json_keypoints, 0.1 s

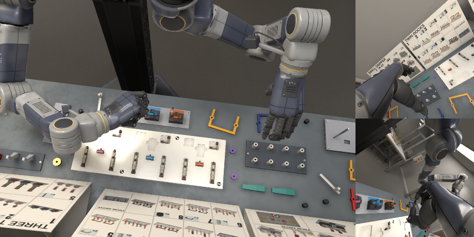R 308 156 177, -14 56 -81, -80 42 43, 12, tips 17 28 107, 18 65 108, 6 45 63, -11 42 56, -22 42 51. L 309 480 281, 0 0 -100, -100 0 0, 96, tips 15 12 123, 21 -106 124, 4 -106 125, -13 -107 122, -28 -104 102. Base. Camera 628 273 1006, -36 -2 -93, -12 99 2
{"right": {"points": [325.5, 88.4, 274.2, 321.2, 149.3, 169.7, 295.5, 162.5, 183.4], "thumb": [17.3, 27.7, 106.9], "index": [17.7, 64.5, 108.4], "middle": [6.2, 44.8, 63.0], "ring": [-10.5, 42.3, 55.8], "little": [-22.1, 41.5, 50.6]}, "left": {"points": [309.2, 480.2, 400.6, 251.0, 480.0, 280.7, 367.0, 480.0, 280.5], "thumb": [15.0, 12.0, 123.1], "index": [21.1, -105.6, 124.2], "middle": [4.0, -106.2, 125.3], "ring": [-12.5, -106.9, 121.5], "little": [-28.1, -104.4, 102.2]}, "base": [0.0, 0.0, 0.000]}

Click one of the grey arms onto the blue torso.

{"right": {"points": [312.7, 81.8, 265.3, 308.9, 155.3, 169.9, 291.6, 161.7, 177.7], "thumb": [17.2, 35.1, 103.2], "index": [19.4, 54.6, 103.5], "ring": [-10.8, 42.5, 55.6], "little": [-21.3, 40.7, 51.3]}, "left": {"points": [309.2, 480.2, 400.5, 251.1, 480.1, 280.5, 367.1, 480.1, 280.4]}, "base": [-0.2, 0.0, 0.000]}
